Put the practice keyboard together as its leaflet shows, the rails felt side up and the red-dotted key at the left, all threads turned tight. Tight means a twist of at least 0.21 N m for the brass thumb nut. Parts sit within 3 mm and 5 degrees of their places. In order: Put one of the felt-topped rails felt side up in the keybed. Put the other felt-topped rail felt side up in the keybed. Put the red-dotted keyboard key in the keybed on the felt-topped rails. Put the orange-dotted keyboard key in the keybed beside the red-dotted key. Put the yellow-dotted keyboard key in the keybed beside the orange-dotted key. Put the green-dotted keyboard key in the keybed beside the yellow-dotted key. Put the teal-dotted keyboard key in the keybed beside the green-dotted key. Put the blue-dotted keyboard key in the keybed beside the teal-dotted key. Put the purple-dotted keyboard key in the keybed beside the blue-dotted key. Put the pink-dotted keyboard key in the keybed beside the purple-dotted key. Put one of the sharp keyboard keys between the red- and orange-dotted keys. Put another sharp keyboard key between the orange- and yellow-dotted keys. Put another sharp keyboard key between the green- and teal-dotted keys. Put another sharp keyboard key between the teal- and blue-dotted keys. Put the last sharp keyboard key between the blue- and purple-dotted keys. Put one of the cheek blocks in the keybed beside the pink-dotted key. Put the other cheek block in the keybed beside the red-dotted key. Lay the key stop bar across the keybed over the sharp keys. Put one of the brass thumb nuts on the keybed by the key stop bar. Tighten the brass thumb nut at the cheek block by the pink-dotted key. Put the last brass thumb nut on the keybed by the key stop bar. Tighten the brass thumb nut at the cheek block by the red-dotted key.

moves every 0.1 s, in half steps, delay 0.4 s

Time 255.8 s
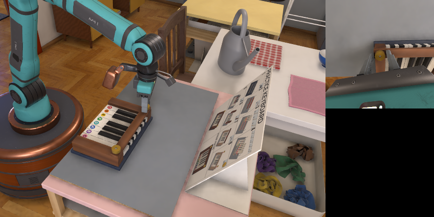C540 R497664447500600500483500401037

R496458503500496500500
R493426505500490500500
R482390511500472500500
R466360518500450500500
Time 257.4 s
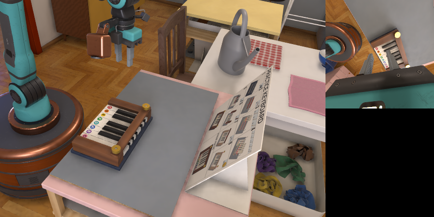C540 R476626459500600500585500448037

hold
hold
hold
hold
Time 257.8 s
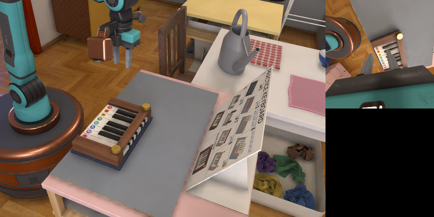C540 R475628459500600500587500451037

hold
hold
hold
hold
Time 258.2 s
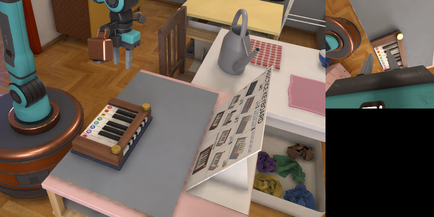C540 R475628459500600500587500451037

hold
hold
hold
hold
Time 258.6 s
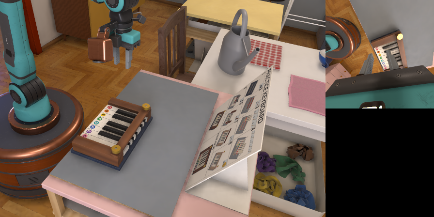C540 R475628459500600500587500451037

done
